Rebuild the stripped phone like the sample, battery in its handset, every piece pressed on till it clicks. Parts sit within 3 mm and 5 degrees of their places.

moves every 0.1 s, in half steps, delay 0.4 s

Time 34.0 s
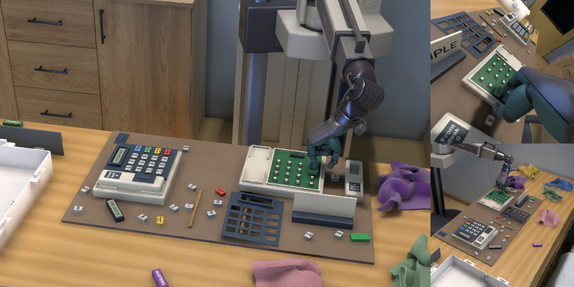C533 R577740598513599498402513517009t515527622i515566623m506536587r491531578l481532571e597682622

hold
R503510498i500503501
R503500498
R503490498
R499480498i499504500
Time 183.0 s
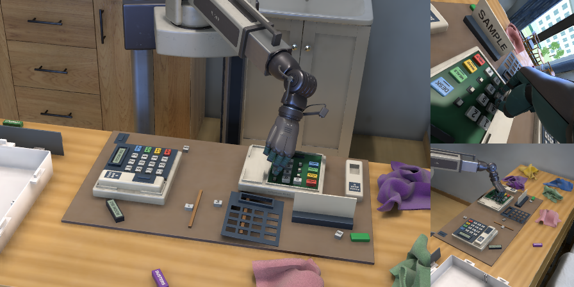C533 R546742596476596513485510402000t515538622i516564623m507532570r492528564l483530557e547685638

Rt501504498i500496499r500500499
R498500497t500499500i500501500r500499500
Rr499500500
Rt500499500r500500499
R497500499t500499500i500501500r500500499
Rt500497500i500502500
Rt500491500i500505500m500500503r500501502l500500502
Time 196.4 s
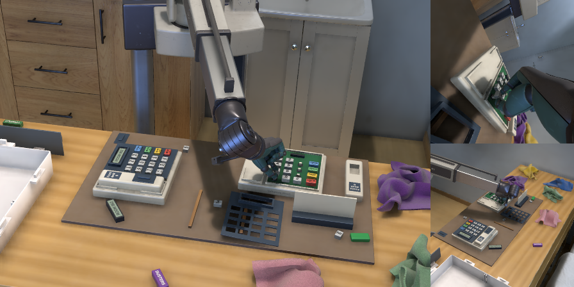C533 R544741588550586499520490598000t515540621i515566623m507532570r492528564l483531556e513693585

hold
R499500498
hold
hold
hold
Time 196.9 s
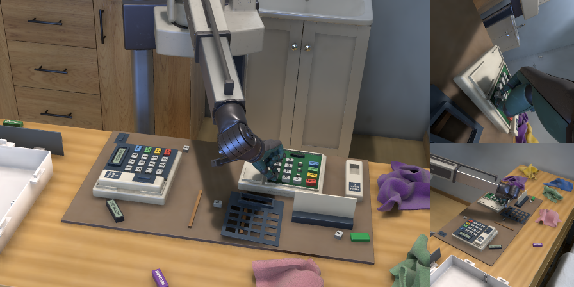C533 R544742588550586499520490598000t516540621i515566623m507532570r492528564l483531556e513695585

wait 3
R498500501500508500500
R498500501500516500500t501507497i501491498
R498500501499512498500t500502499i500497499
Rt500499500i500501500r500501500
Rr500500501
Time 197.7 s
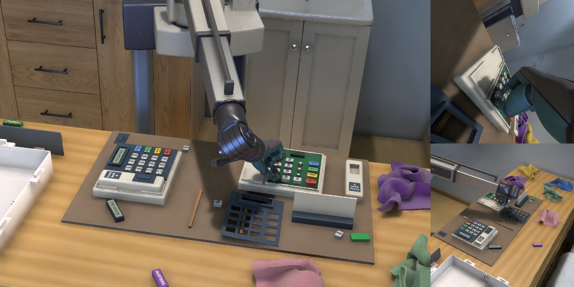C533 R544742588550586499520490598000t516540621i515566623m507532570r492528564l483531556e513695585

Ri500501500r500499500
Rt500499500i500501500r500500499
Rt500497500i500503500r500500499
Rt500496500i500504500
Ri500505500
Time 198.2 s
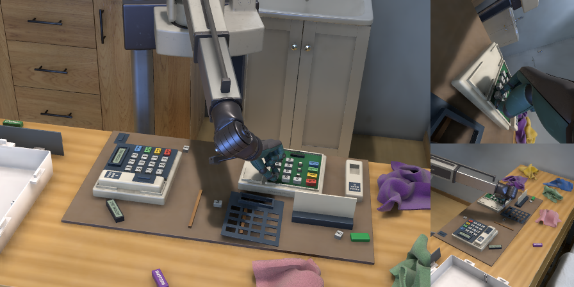C533 R544742588551586495527490596000t515538621i515567623m507532570r492529565l483531556e511695587

hold
Rt500495500i499507500m500500503r500500503l500500502
R498496501t500489501i499508501m500501507r499500503l499500505
R500492500500500504500t500488501i499509501r499502507l499501510
R502478499497502518500t500493501i500509501m500503510r499501506l500500506
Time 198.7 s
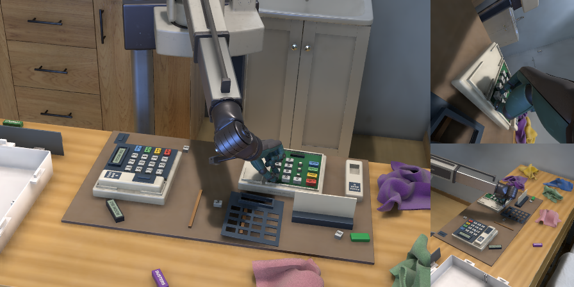C533 R544742588551586495527490596000t515535621i516569622m507532570r493528565l483531556e511695587

R505468497495502536500t499500500i500502500m499504511r499503509l500502510
R507474489491502557500t500503500i500492500l500501507
R512490481491502567500t501508498i501486499m500501503r500501502l500501504
R510498482492500555500t500501500i500495500m500500502r500500501l500501502
R506500487493500538500i500498500
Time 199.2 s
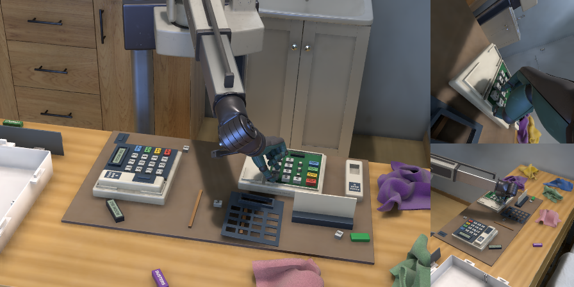C533 R544739588542590493528494596017t515524622i515578623m507534580r492530573l482531564e513691587

R501500494496500519500
R499500498l500500501
hold
hold
hold
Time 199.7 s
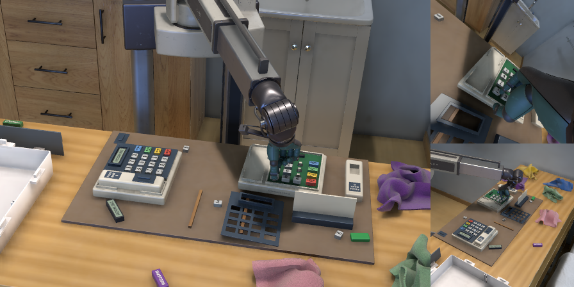C533 R544737584498599486527514595009t515528622i515568623m506536587r491531579l482533570e534681587

R499508498502500499500
R498514501503500501500
R498516501
R497514499
R499514498
R499518498i500501500
hold
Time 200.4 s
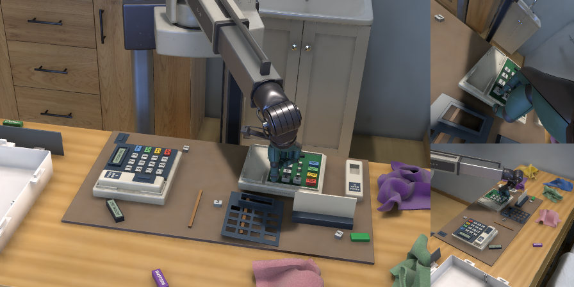C533 R544739584496599487527514595010t515527622i515568623m506536587r491531579l481532571e535682587

Ri499503500
hold
Ri499504500
Ri499505500
R497506495
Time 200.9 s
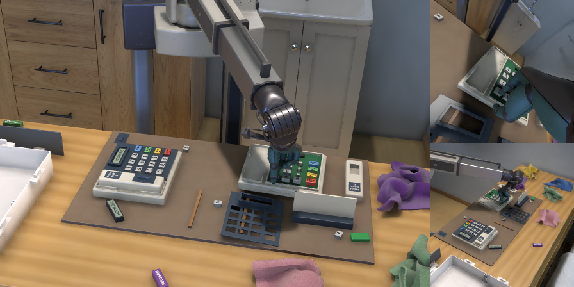C533 R544740585496599488527513595009t515527622i515565623m506536587r491531579l481532571e535684587

R498494497i499506500
R499484498
R502472499499502498500t500502500i500499500
R511460495500514500500t500505499i501492499m500500499r500500498l501500499
R523454492502528499500t500502500i500496500m500501500r500500499l501500500
R544460484503546498500i500498500
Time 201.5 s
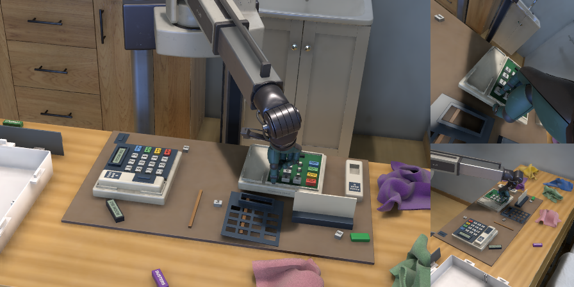C533 R544739584496599488527513595011t515527622i515570623m506536587r491531579l481532571e535683587

R560470471503562498500
R568482462505572497500
R568488454504576495500m500499500
R566494447503574493500
R560496438502576492500
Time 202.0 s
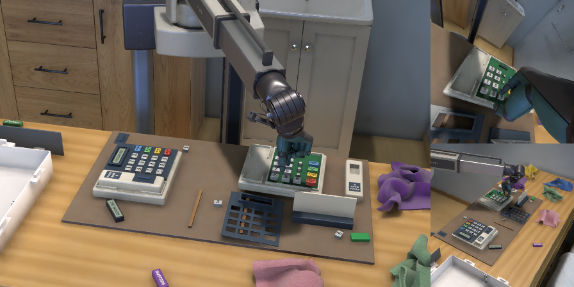C533 R553729581493599491556511582007t515529622i515566623m506537587r491531578l482532570e537674585

R553500431500576493500
R547500425500576493500
R540500418500576493500
R529504415498574494500
R519514414496572493500
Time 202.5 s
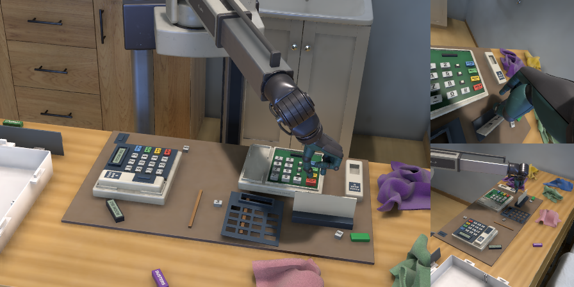C533 R569727568493600499594507534007t515529622i515566623m506536587r491531578l482532570e540673580

R512528421496566493500
R505546440495550496500
R500556462496532498500
R497550481497518499500
R496538493
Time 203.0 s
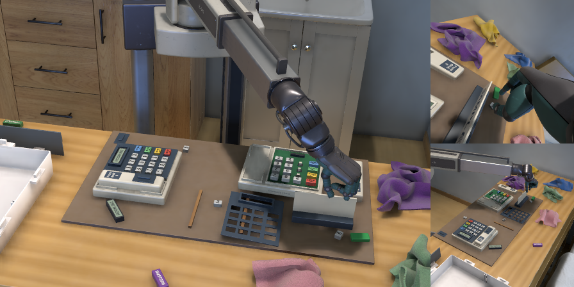C533 R579729547499600502594502467007t515529622i515566623m506536587r491531578l482532570e544675576

R496520498
hold
R497500499
hold
hold
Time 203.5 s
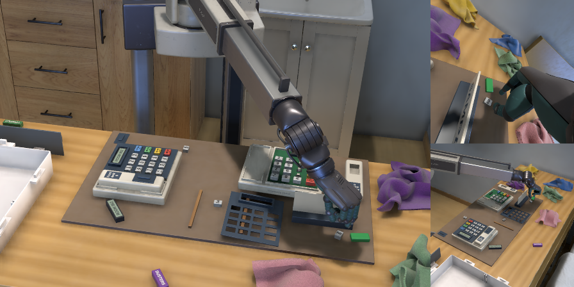C533 R579741540500600501585500448007t515529622i515566623m506536587r491531578l482532570e546686574

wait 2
R500510504
R503522508
R503528508
R502530506
R499530503
R498526501t500502500i500498500
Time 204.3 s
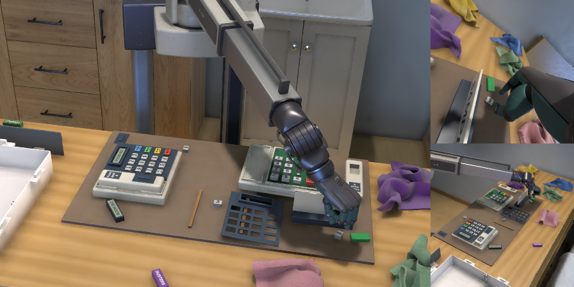C533 R579743540500600501585500448007t515529622i515566623m506536587r491531578l482532570e546688575

R497516499t500505500i501495499
R497508499t500505500
R497504499t500505500
Rt500500499i499506501
Rt501504498i500501500m500500499r500500499
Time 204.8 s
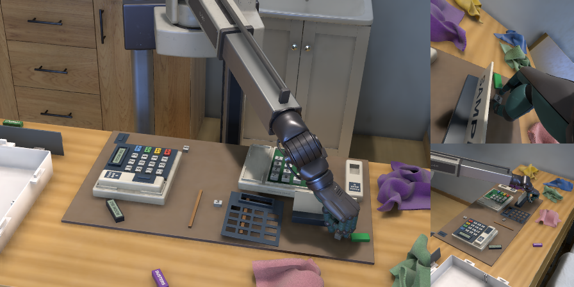C533 R580750541500600501585500448005t515530622i515565623m506536587r491531578l482532570e546694576

Rt501509496i501495499m500498496r500499496l501499497
Rt501511496i501490498l502499496
Rm500498496r500499496
Rm501498496r500499496l502500496
Rt501508498i501491498m501498496r500499496l501499496
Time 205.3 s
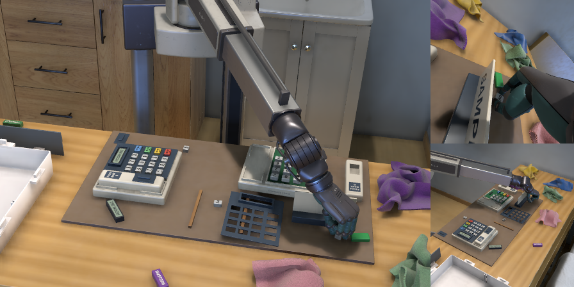C533 R580751541500600500585500448000t515535621i516565622m506536586r491531578l482532570e546696576

Rm500499496r500499496l501499496
Rm500499496r500499496l501499496
R497496499m500499496r500499496
R498480501t501509497m500499496r500499496l500500498
R498458501500498500500m500499496r500499496l500501498
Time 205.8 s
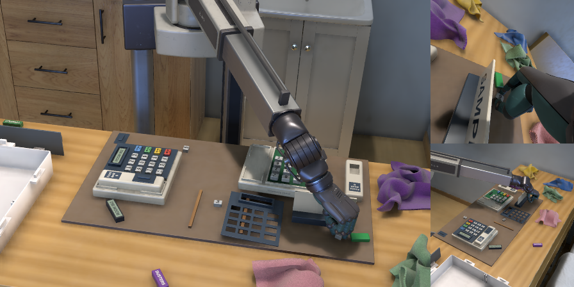C533 R580751541500600500585500448000t515537621i516563622m507533580r492530572l483531563e546696576

R500430507500494500500
R503408519500486500500m500500497r500500496l500501499
R508408547501464502500
R510420572502444503500
R506450588500430504500m500501498r500500497l501500500
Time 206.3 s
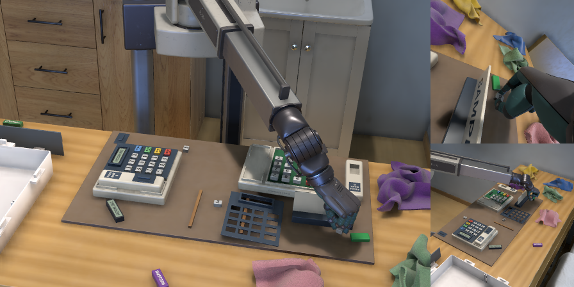C533 R580745542500600500586500449000t515537621i516563622m507532574r492528568l483530558e546692576

R499480595502424506500
R489496595502422506500
R480500588503422505500
R470502583502422506500
R463504576500422504500
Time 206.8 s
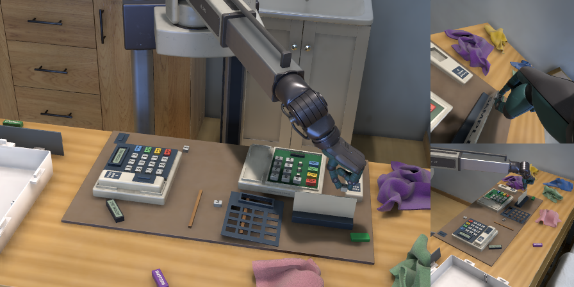C533 R582726559497600499600503491000t515537621i516563622m507532571r492528565l483531557e547673581

R456506568500422504500
R450510560499422506500
R448518549499424506500
R449526539498428504500
R458536527499440503500
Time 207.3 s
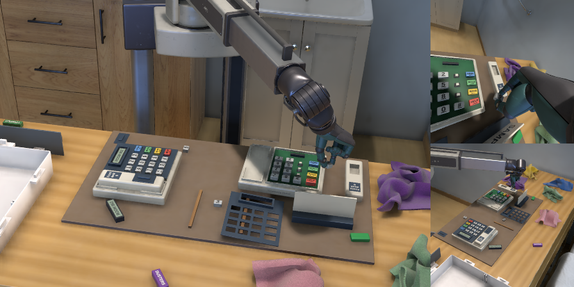C533 R575726581494600494581508558000t515537621i516563622m507533570r492528564l483531556e548672588

R467542519499454503500
R479542508499472503500
R489534502
R494522499501496502500
hold
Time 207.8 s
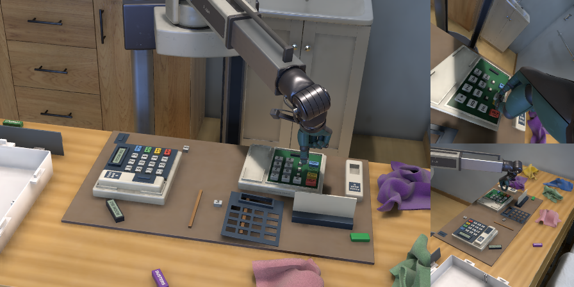C533 R562733592498599488528512595000t515537621i516563622m507533570r492528564l483531556e550678594

hold
hold
hold
hold
hold
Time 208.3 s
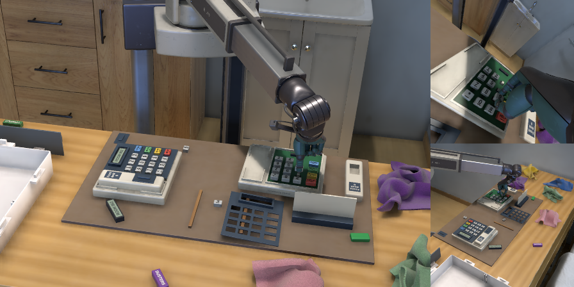C533 R561738593497599488522512597000t515537621i516563622m507533570r492528564l483531556e550682594

R498500501
R498504501502500499500
R498508501
R500510500
R499510498
R497510499
R497508499
R497506499
R499506498
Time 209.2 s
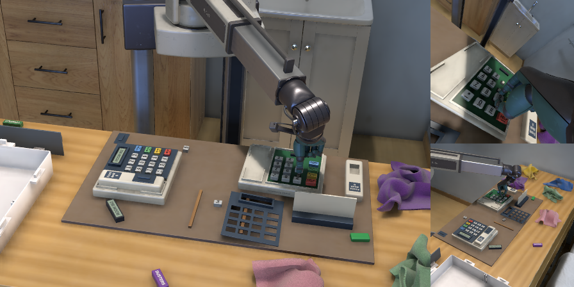C533 R561740593497599489522511597000t515537621i516563622m507533570r492528564l483531556e550683594

R499504498
R499502498
hold
hold
hold
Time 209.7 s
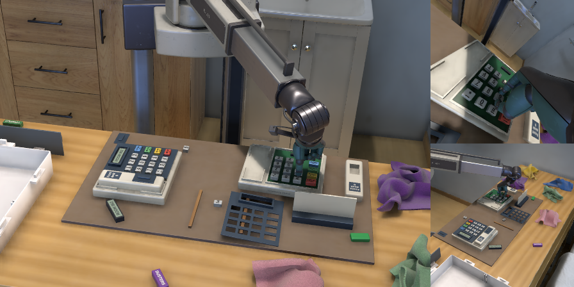C533 R561742593497599489522511597000t515537621i516563622m507533570r492528564l483531556e550685594

Rt501504498i501495499r500500499
Rt499500500i500499500r500500501l501500500
R498500501t500499500i500501500r499500500l499500500
Rr500500499l499500500
Rt500499500i500501500r500500499l500500501
Rt500499500l501500500
Rt500498500
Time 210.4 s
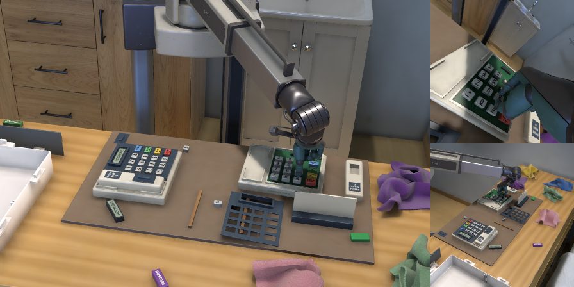C533 R561742593497599489522512597000t515536621i516564623m507533570r492528565l484531556e550686594

Ri500499500
hold
Rt500498500i500498499
Ri500498499
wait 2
R498498501t500498501i500498500
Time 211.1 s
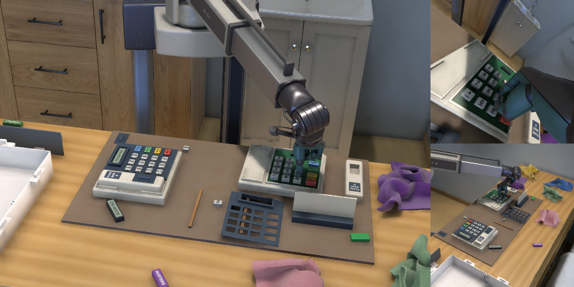C533 R561742593497599489522512597000t515535621i516564623m507533570r492528565l483531556e550686594

R499498503t500495501i500501501
R499494503
R499486498t500496500
R496472493i500501500m500500501r500500501l500500501
R495474482498500501500t500498500m500502505r499501505l500500506
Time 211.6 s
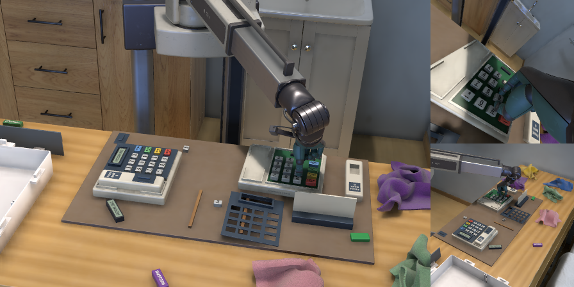C533 R561742594497599489522512597000t515533621i516563622m507533570r492528565l483531556e550685594

R494488464497500502500i499502500m500502510r499501506l500499507
R494500464m500501506r499503507l499501507
R495502482i500502500m499502510r500502507l500501505
R497500495i500502500r500502506
Rm499502507l500501506
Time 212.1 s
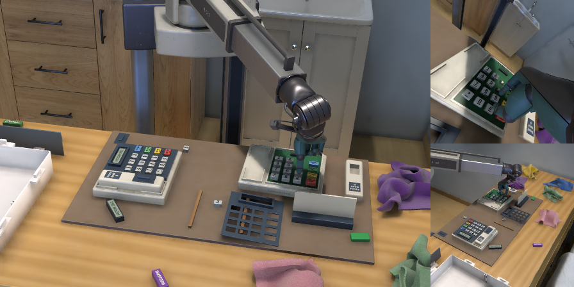C533 R561738591497599488522513597006t515528621i516565623m507534573r492529568l483530559e550681594

Rt500499501m500501503r500500502
Rr500500501l500501504
Rl500501502
hold
hold
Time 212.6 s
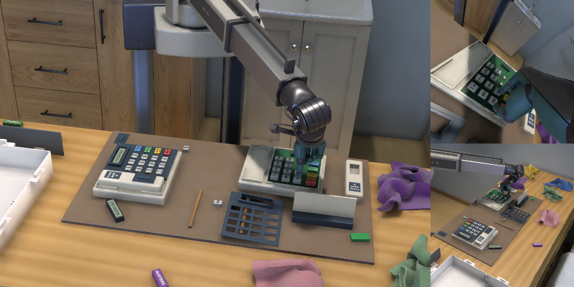C533 R560738588496599487522513597009t515528621i515568623m506536586r492531577l482531568e550681589

R500504500499500498500
R500510500
R499514498
R499514498
R497512499
R499516498
R498518497
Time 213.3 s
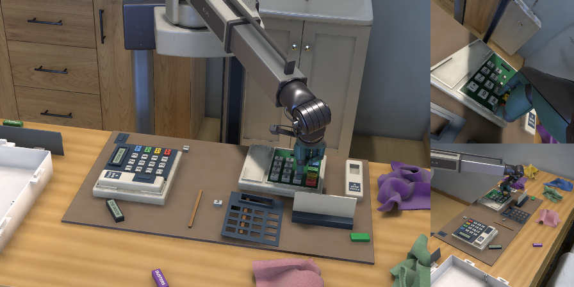C533 R561739588497599487522514597010t515527622i515568623m506536586r492531578l482532570e550682590

Ri500502500
Ri500503500
Ri500504500
R498514497
R498504497
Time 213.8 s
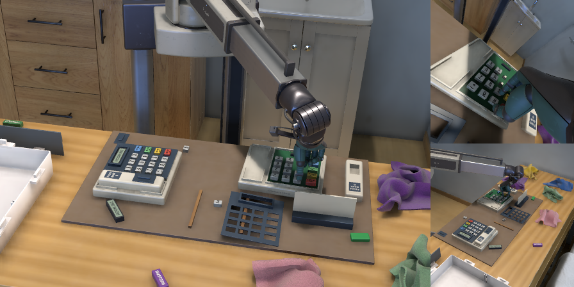C533 R561740588497599487522513597009t515527622i515566623m506536586r492531578l482532570e550684589

R498494497i499504501
R498482497
R493472500497502499500t500498499i500502500
R471468502498512494500t500498500i501500500
R441470504500526488500i500499500
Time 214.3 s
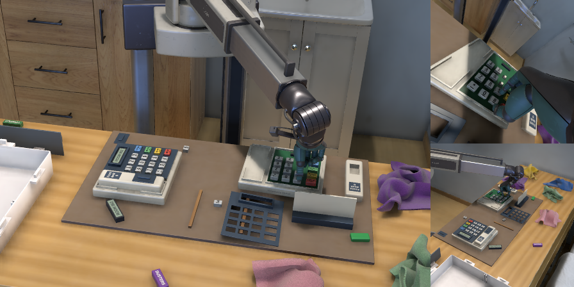C533 R561740588497599487522513597010t515527622i515568623m506536586r492531578l482532570e550684589

R405478510500540488500i500499500
R380486519501548490500
R368492527504554491500
R368496534506554494500
R370500545509554499500
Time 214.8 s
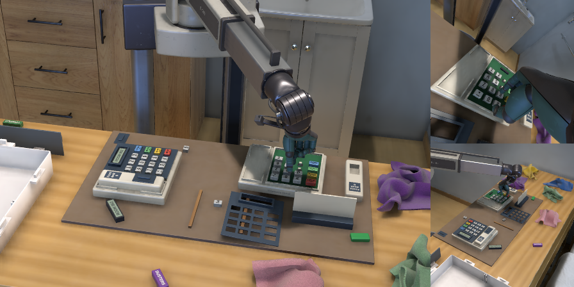C533 R549733589501599486540512591013t515525622i515570623m506536586r492531578l482532570e534677593

R373502554511554502500
R379504563515554505500
R387506572518552505500
R398512581522552505500
R413516583524548504500
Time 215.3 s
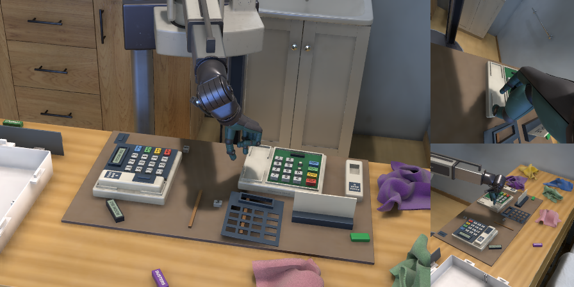C533 R518731598500600491577506564013t515525622i515570623m506536586r492531578l482532570e501677605

R432524576524540501500
R452528563523530502500
R472532541515518502500
R487528520510508501500
R497518507506504501500
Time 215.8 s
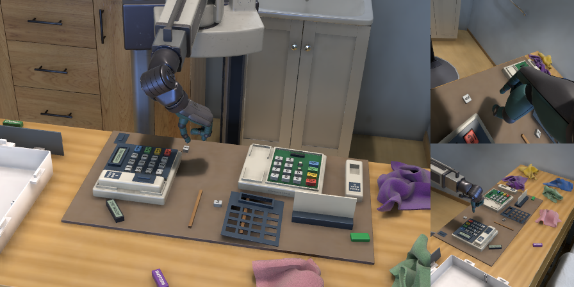C533 R490734620497599510598501522013t515525622i515570623m506536586r492531578l482532570e472680627

R500506500
hold
hold
hold
hold
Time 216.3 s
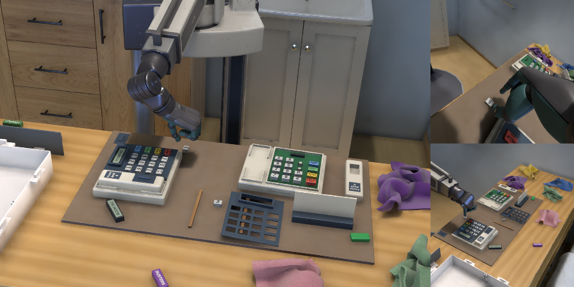C533 R485741629499598520600500509013t515525622i515570623m506536586r492531578l482532570e464687636

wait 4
R501502497
hold
hold
hold
R499510506500498500500
R498522511500496500500
R496530512
R495532508
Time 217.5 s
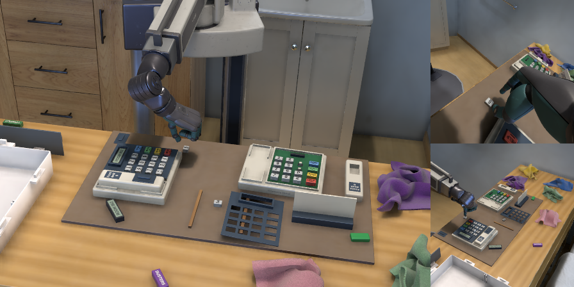C533 R485741628498598520600500509013t515525622i515570623m506536586r492531578l482532570e465687635

R498528504
R500520500
hold
hold
R500502500
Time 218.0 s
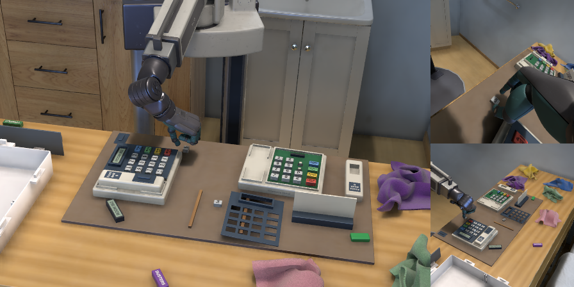C533 R484746631498598520599500511013t515525622i515570623m506536586r492531578l482532570e464691637

hold
R499500498
hold
hold
hold
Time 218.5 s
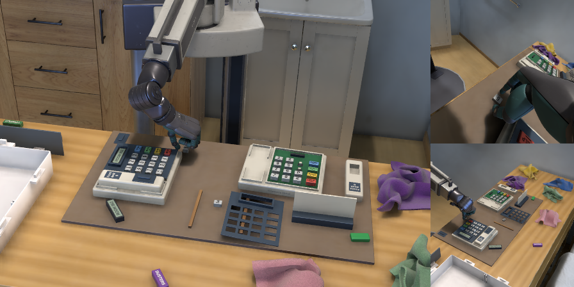C533 R485749631498598520599500511013t515525622i515570623m506536586r492531578l482532570e464694637

R499498498
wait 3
R501502497
R501504497
R499506498
R499506498
R499506498
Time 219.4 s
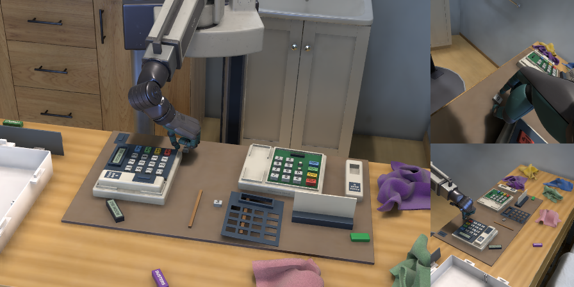C533 R484749631498598520599500511013t515525622i515570623m506536586r492531578l482532570e464693637

hold
R500504500
R500504500
R501506497
R499500498
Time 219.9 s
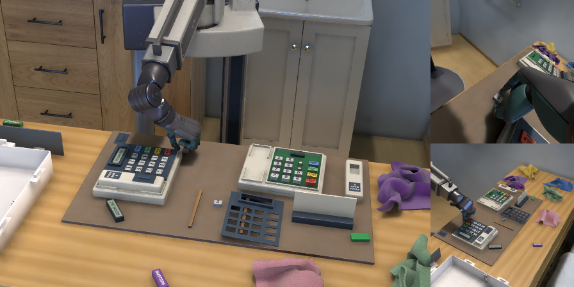C533 R484750631498598520599500511013t515525622i515570623m506536586r492531578l482532570e464695637

Rt500501500
hold
hold
hold
hold
R501498497
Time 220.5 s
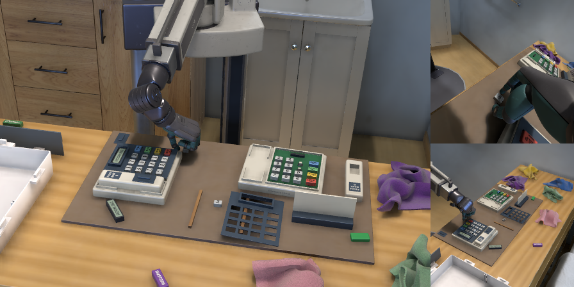C533 R484751631498598520599500511013t515525622i515570623m506536586r492531578l482532570e464695637

R502498496503500501500t500502500i500496500
Rt500506500i501493499
R501502497i501493499
Rt500505500
Rt500505500i500501500
Rt500505500
Rt500505499
Rt500500499
